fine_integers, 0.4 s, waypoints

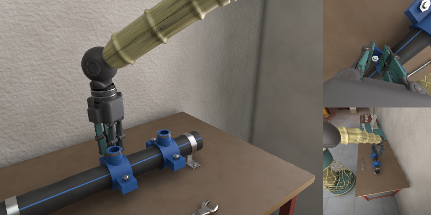R 845 6 101, -1 0 -100, -90 -43 1, 24. Camera 250 182 453, 80 -46 -37, -51 -86 -4
84517,594,10059,26572,-16679,-56,2405

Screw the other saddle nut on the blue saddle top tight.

85443,1855,10056,31179,-3958,11,2408
